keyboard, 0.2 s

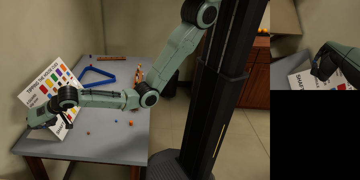R -406 633 652, -21 85 48, -94 -4 -34, 1, tips 22 41 129, 24 68 130, 8 53 78, -14 51 69. Base. Camera 767, 0 55 83, 100 -1 0

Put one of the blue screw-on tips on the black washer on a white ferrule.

> d44 r3 w2 e2 x1 thumb 1 2 0 index 1 -1 -1
